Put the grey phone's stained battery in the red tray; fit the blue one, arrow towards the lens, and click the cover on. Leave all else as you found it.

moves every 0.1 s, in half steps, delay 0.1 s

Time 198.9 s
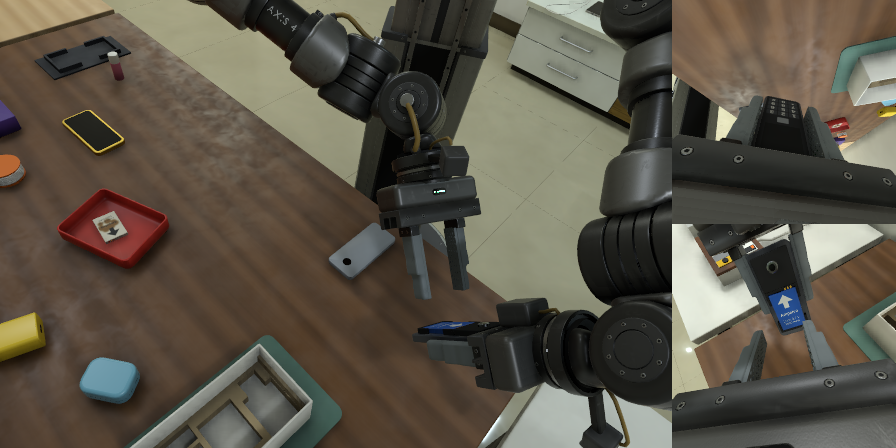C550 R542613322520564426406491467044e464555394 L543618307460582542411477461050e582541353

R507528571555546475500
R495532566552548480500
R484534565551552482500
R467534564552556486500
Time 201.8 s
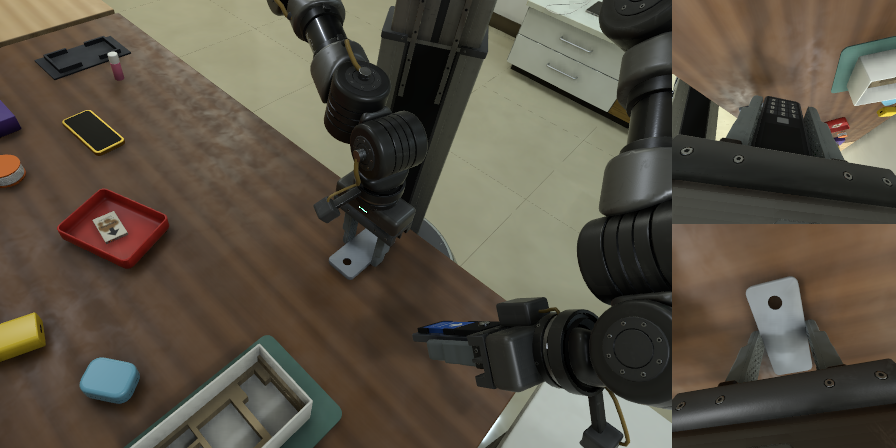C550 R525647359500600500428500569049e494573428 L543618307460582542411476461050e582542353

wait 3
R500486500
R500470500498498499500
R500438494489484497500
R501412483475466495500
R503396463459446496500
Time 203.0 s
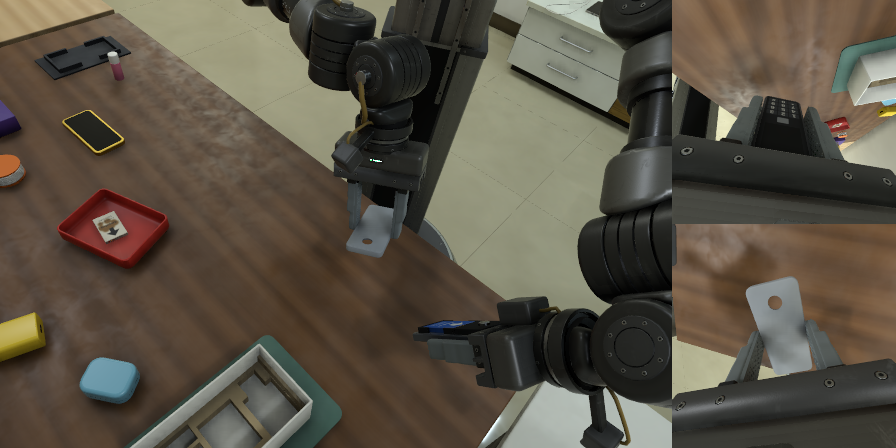C550 R526621348508594466405518527049e480573432 L544618307460582542411476461050e582541353

R519462413446444516500
R528466412444448521500
R538468411441452526500
R557472414438456531500
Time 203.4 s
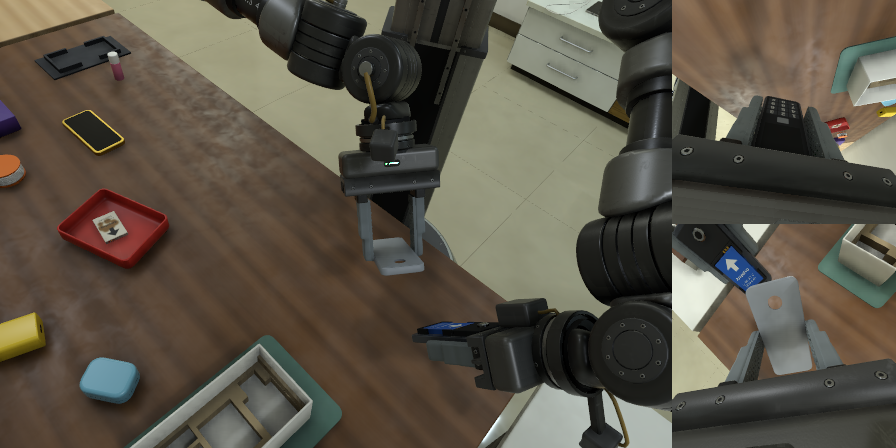C550 R529613330517577438402508483049e460564413 L543618307460582542411477461050e582541353

R572478420443462532500
R562490437461474522500
R541500456479488513500
R518504478
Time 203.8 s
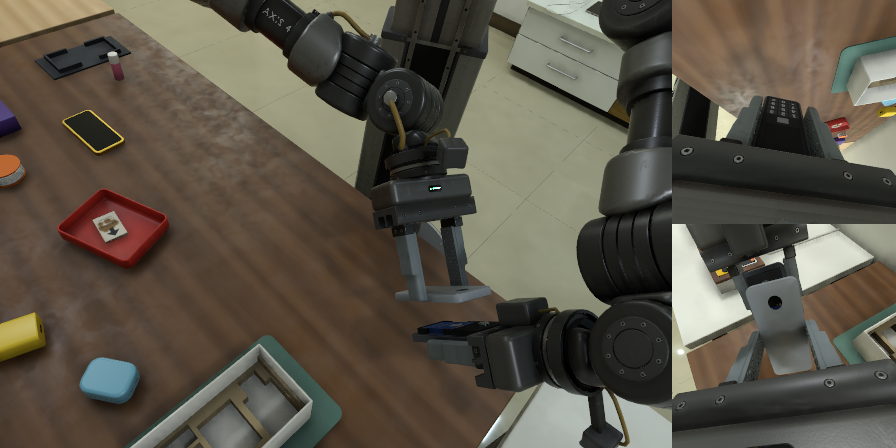C550 R541609315522555420410479461049e466558399 L543618307460582542411477461050e582541353

hold
hold
hold
hold
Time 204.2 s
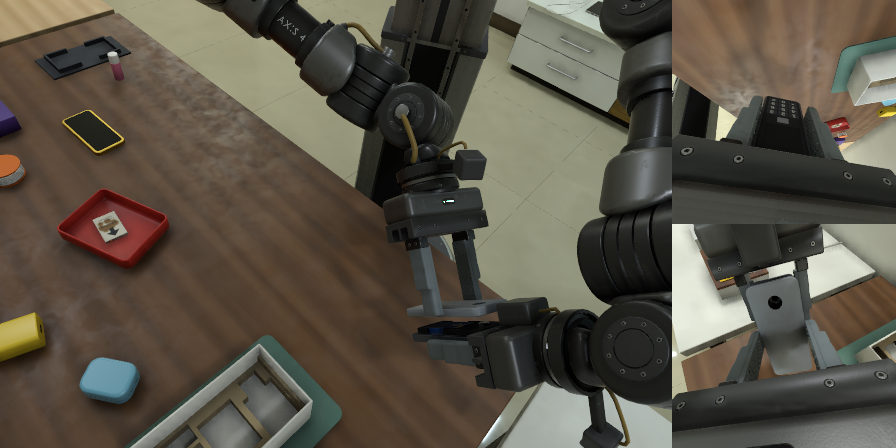C550 R543609312522553418411476461049e470558397 L543618307460582542411477461050e582541353

R504506493
R506512486500498500500
R507512483
R505510484
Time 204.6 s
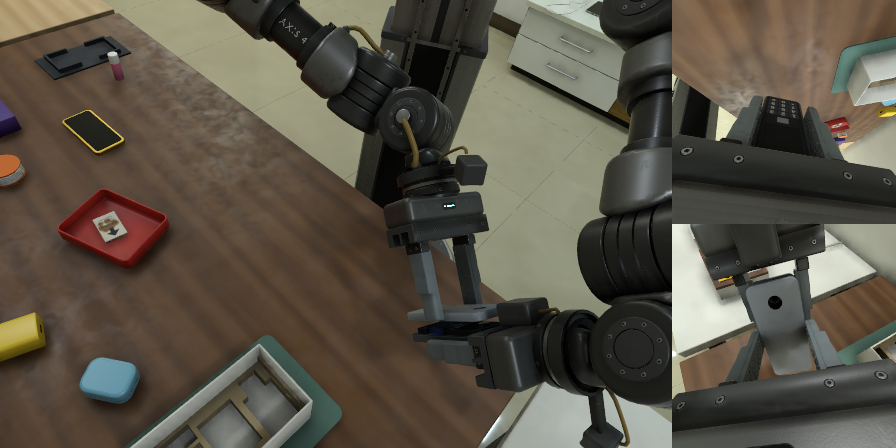C550 R544610311522553418411476460049e471558397 L543618307460582542411476461050e582541353

R504508486
R504510486
R504510484
R504514480
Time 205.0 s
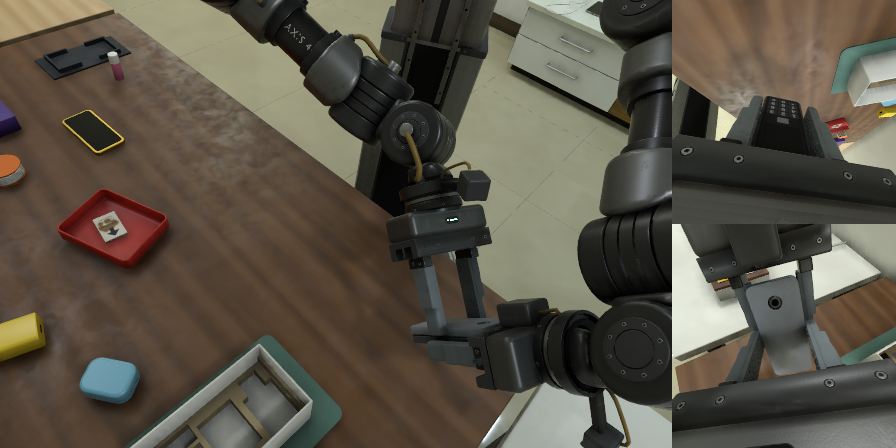C550 R545612308523553418412476460049e473558395 L544618306460582541411477460050e582541353

R504516478
R503518476
R502516479
R499514484
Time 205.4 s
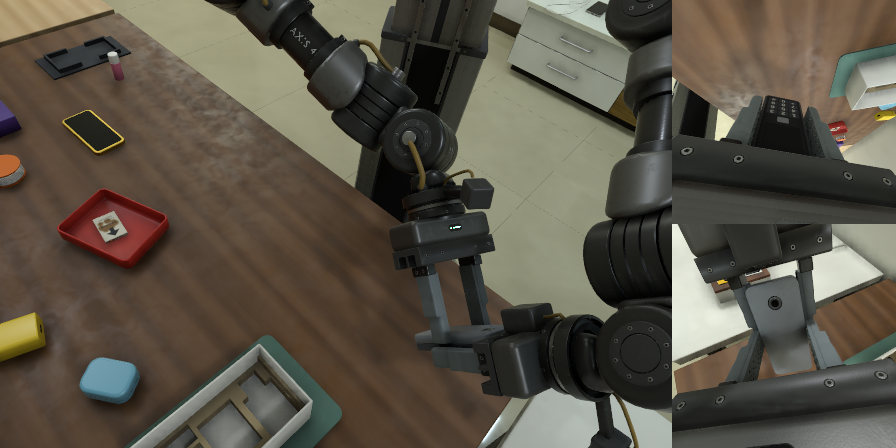C550 R546613306524552418412477459049e475558395 L545619305460583540411477460050e583541352

R496506495
R493498504
R493494511
R494490514
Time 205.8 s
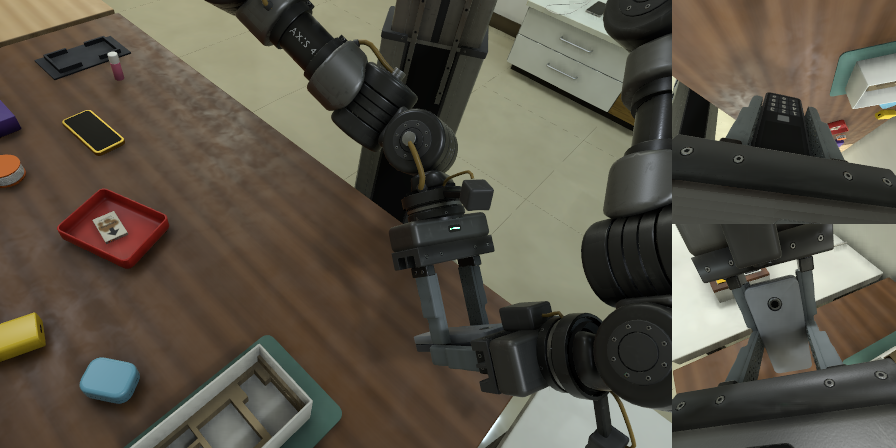C550 R545613307523553418412477460049e475558395 L544618306460582540411477460050e583541353

R496492514
hold
hold
hold
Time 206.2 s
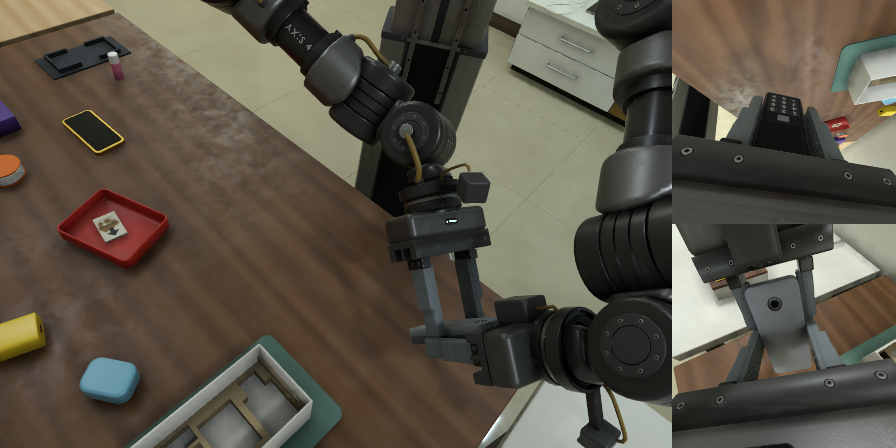C550 R544613308522554419411476460049e473558396 L543617307460582542411476461050e582542354

L505502496500500500517
hold
R502494506
hold
R498494507
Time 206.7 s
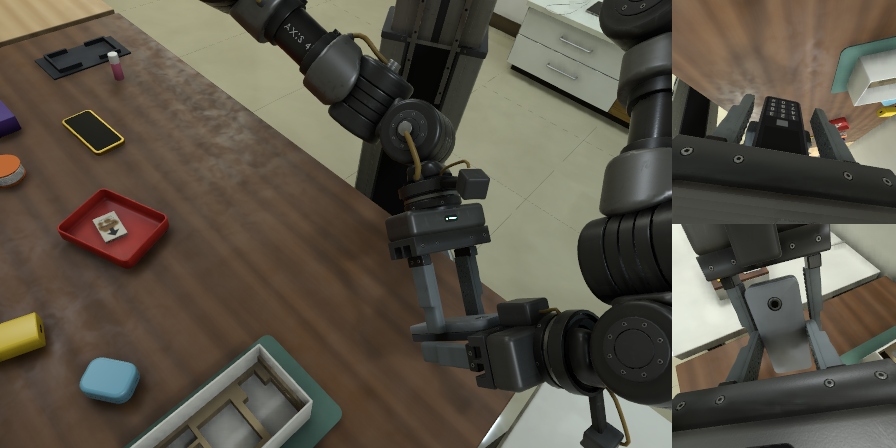C550 R544612309523553418412476460049e473558396 L544618307460582542411476461067e582541353

R495486518
R493480544505504496500e469502514
R492474576515510489500e461508529
R496486604533522479500e471520550
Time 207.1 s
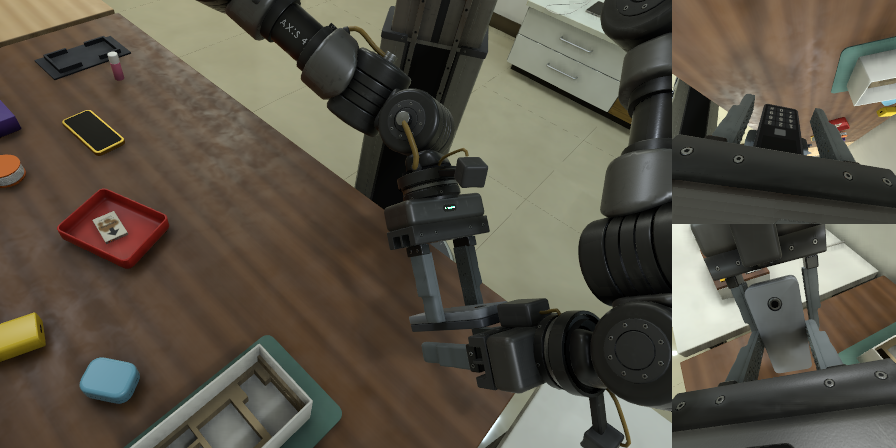C550 R543610313523554419411477460049e470559398 L544618307460581542411476461067e582541353

R505510618555536469500
R506532615567546465500
R499542605568550469500
R480548594563552474500
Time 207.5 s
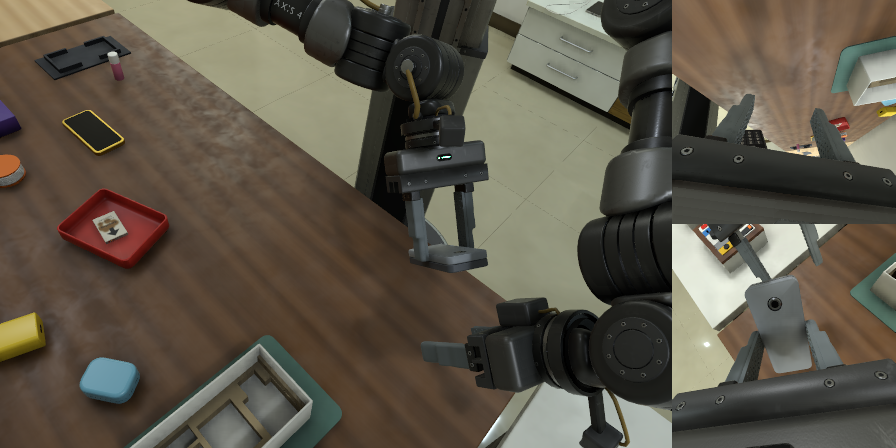C550 R544611334519574435403505477049e468565411 L543618307460582542411476461067e582541353

R466550588561556479500
R448554576560562486500
R430556565564566491500
R425570550564568497500
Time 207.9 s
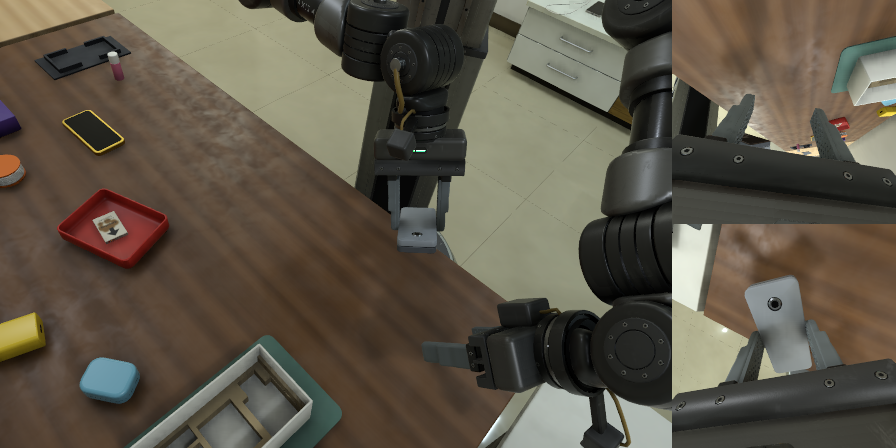C550 R538620351513593464405522521049e485574434 L544618307460582542411476461067e582541353

R437586532559566503500
R458588513546552507500
R476578505529534506500
R493556504511516503500
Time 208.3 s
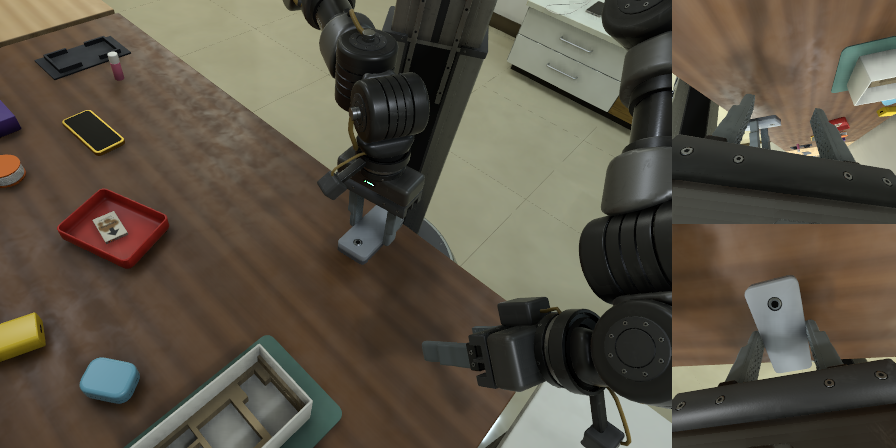C550 R526636359506600499424505564049e499573433 L544618307460582542411476461067e582541353

R499534504502504501500
R501518502500500500517
R502508499
hold
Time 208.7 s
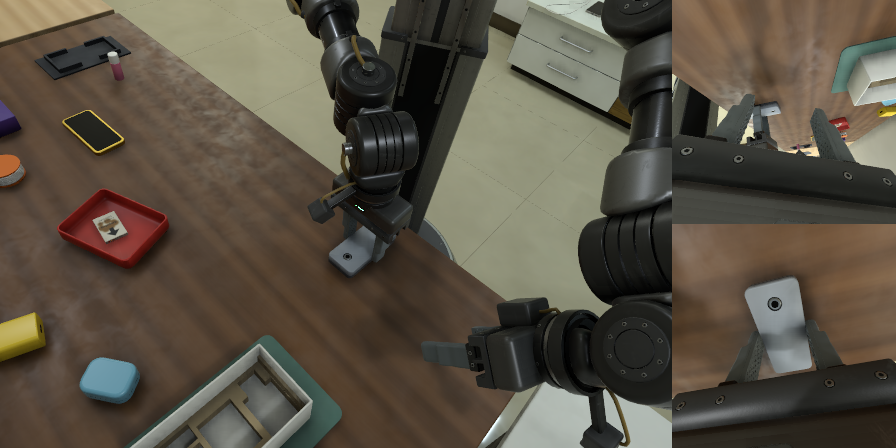C550 R525645359505600505428500570050e500572429 L544618307460582542411476461067e582541353

hold
hold
hold
hold
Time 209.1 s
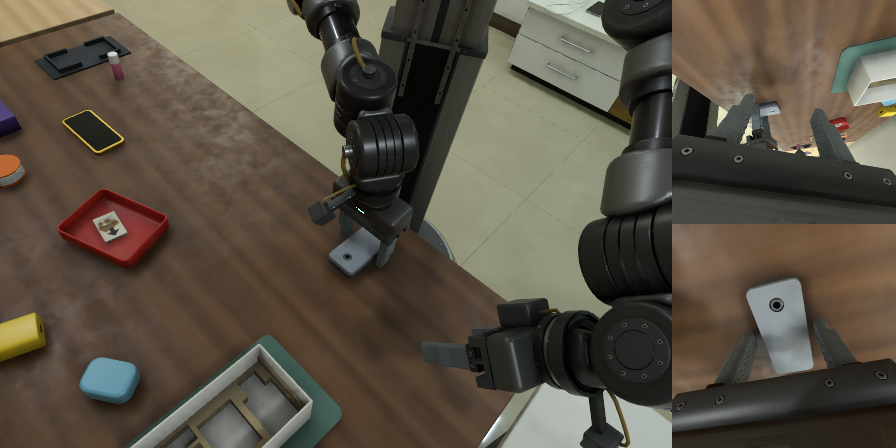C550 R525645359505600505428500570066e501572429 L544618307460582542411476461067e582541353

hold
R498484499
R498464499
R497432497
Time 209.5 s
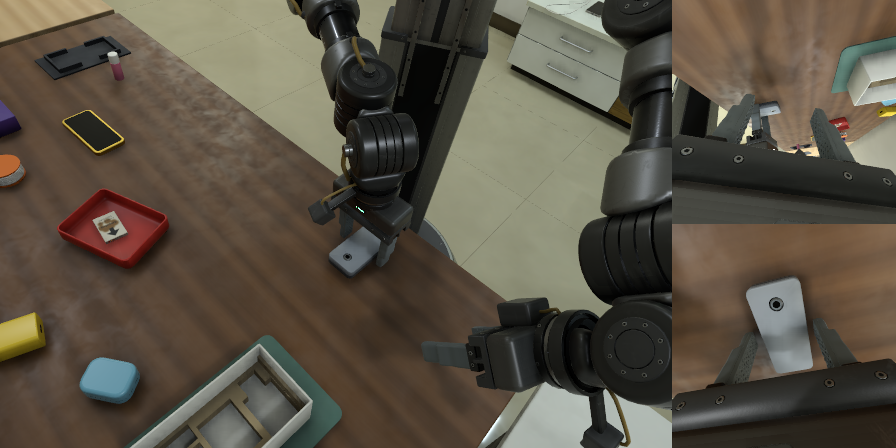C550 R525643359505600505428500570066e500572430 L544618307460582542411476461067e582541353

R497414497
R497420497
R498444499
R498472499
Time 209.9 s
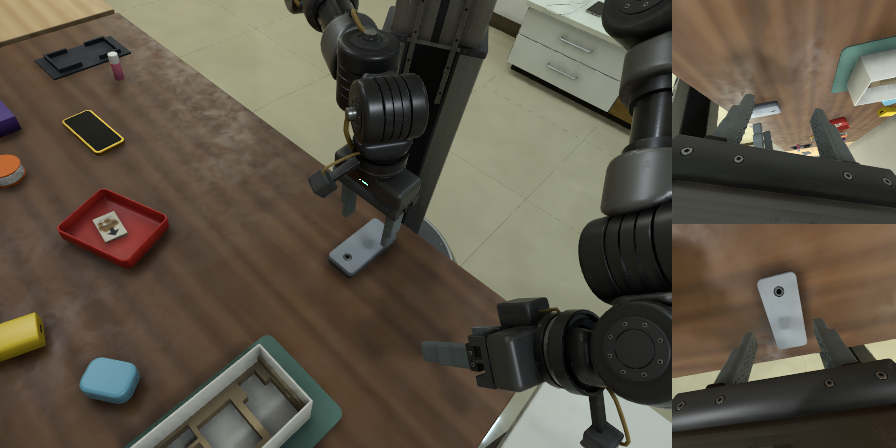C550 R524629358505600504428501569066e499573431 L544618307460582542411476461067e582541353

hold
hold
hold
hold
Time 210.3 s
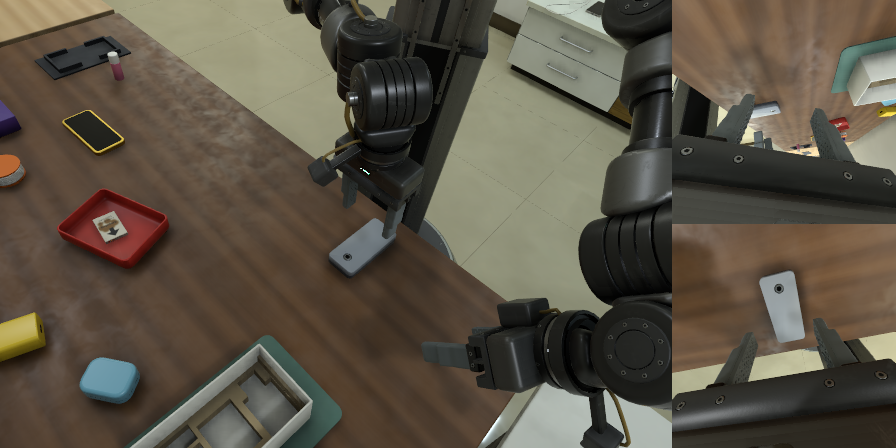C550 R524626358505600505428500570066e499573430 L544618307460582542411476461067e582541353

hold
hold
hold
hold
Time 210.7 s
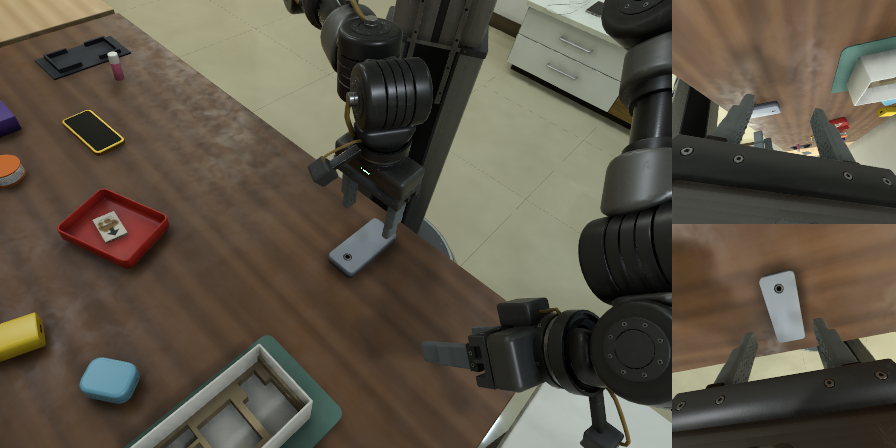C550 R524626358505600505428500570066e499573430 L544618307460582542411476461067e582541353

hold
hold
hold
hold
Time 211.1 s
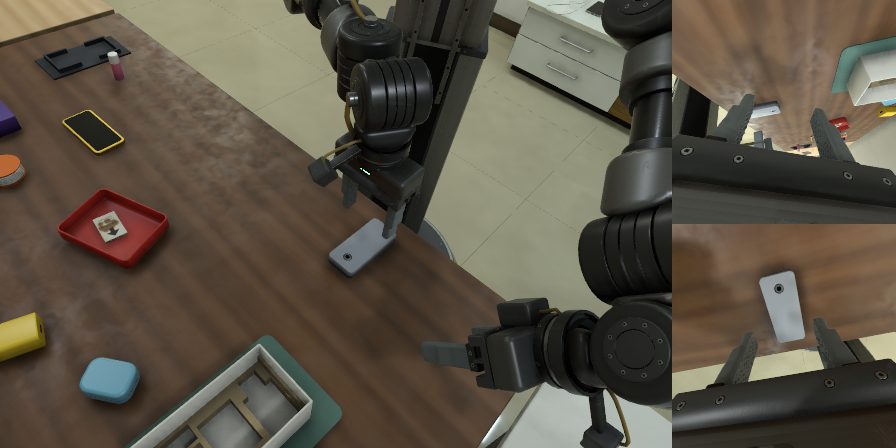C550 R524626358505600505428500570066e499573430 L544618307460582542411476461067e582541353

done
